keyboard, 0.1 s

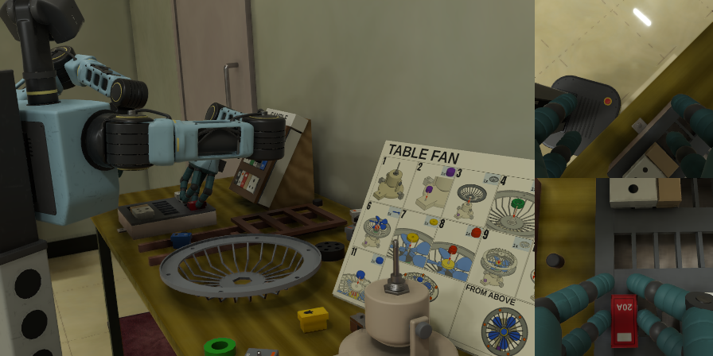R -222 411 1544, -42 89 -18, -40 0 92, 9, tips 19 -15 129, 19 10 127, -19 18 130, -19 -18 130. L -428 322 1506, -44 88 17, 36 0 93, 77, tips 19 47 131, 19 -46 131, -19 -47 131, -19 47 131. Base. Camera 481, -1 23 97, 100 6 0

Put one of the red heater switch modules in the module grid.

R> z36 middle 0 2 1 ring 0 -2 1 L> x1
